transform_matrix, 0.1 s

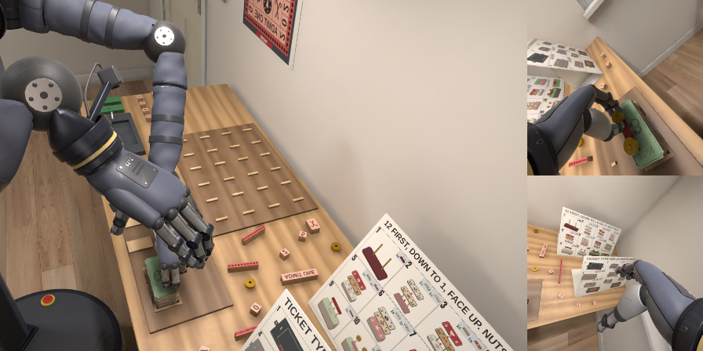R 572 -213 466, 0 0 -100, 100 0 0, 96, tips 15 -12 123, 21 106 124, 4 106 125, -13 107 122, -28 104 102. L 485 -1 74, 0 0 -100, -50 87 0, 16, tips 15 -31 124, 24 -63 125, 5 -62 125, -10 -43 56, -22 -42 51. Base. Camera 730 -554 882, -8 77 -64, 98 18 10
right matrix: 0.000 1.000 0.000 0.572 1.000 0.000 -0.001 -0.213 -0.001 0.000 -1.000 0.466; gripper: 0.096; thumb: 0.015 -0.012 0.123; index: 0.021 0.106 0.124; middle: 0.004 0.106 0.125; ring: -0.013 0.107 0.122; little: -0.028 0.104 0.102
left matrix: -0.867 -0.498 0.004 0.485 -0.498 0.867 0.000 -0.001 -0.004 -0.002 -1.000 0.074; gripper: 0.016; thumb: 0.015 -0.031 0.124; index: 0.024 -0.063 0.125; middle: 0.005 -0.062 0.125; ring: -0.010 -0.043 0.056; little: -0.022 -0.042 0.051
base: 0.000 0.000 0.000

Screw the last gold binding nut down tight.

right matrix: 0.000 1.000 0.000 0.572 1.000 0.000 0.000 -0.214 0.000 0.000 -1.000 0.466
left matrix: -0.995 -0.095 0.003 0.487 -0.095 0.995 -0.004 -0.004 -0.002 -0.004 -1.000 0.075; gripper: 0.001; thumb: 0.015 -0.039 0.122; index: 0.023 -0.058 0.124; middle: 0.006 -0.058 0.123; little: -0.021 -0.041 0.052
